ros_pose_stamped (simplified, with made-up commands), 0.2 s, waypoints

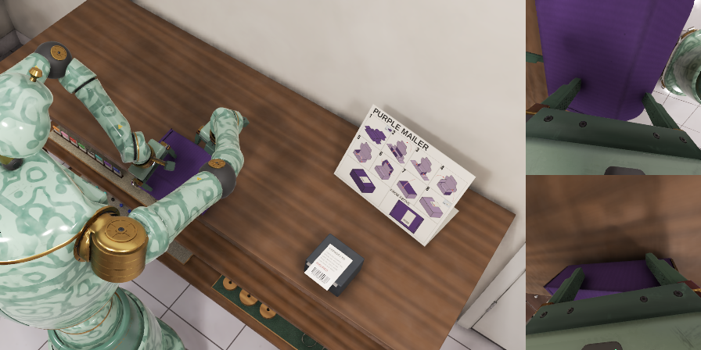R 561 -48 56, 1 30 -95, -4 -95 -30, 110. L 413 32 76, 34 -2 -94, -94 5 -34, 110. Base. Camera -230 -734 1493, 47 30 -83, 56 -83 2
right_pose: {position: {x: 0.5608, y: -0.0477, z: 0.0555}, orientation: {x: -0.988, y: 0.023, z: -0.004, w: 0.152}}
right_gripper: {position: 0.1096}
left_pose: {position: {x: 0.4127, y: 0.0319, z: 0.0756}, orientation: {x: -0.678, y: 0.714, z: -0.126, w: 0.121}}
left_gripper: {position: 0.1100}
base: {forward: 0.0000, left: 0.0000, turn_left: 0.000}

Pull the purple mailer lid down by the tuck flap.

right_pose: {position: {x: 0.5617, y: -0.0483, z: 0.0554}, orientation: {x: -0.988, y: 0.024, z: -0.003, w: 0.151}}
right_gripper: {position: 0.1100}
left_pose: {position: {x: 0.4265, y: 0.0323, z: 0.0748}, orientation: {x: -0.674, y: 0.707, z: -0.156, w: 0.147}}
base: {forward: 0.0001, left: 0.0001, turn_left: 0.000}
